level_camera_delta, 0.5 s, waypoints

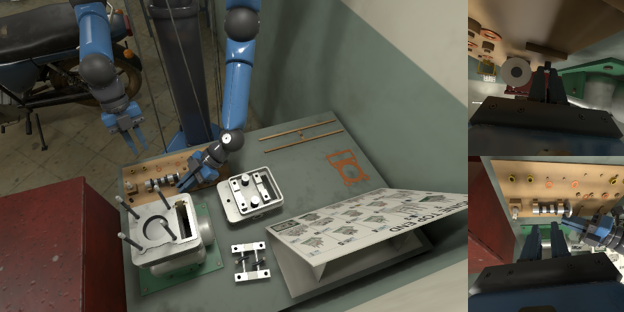R -272 569 400, 22 91 -36, 85 0 52, 20. L -159 687 327, -70 59 -40, 50 0 -87, 10. Base. Camera 714, 0 84 54, 100 -1 0

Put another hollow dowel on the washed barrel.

L530330452506517505490 B500500500
